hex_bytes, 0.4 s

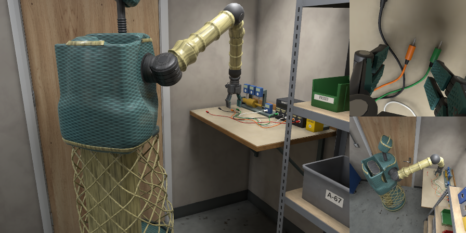R 398 516 2058, 0 100 -1, 96 0 27, 69. Base. Camera 564, 0 28 96, 100 2 0

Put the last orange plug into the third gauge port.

8057FA81D8007FF819613800800800
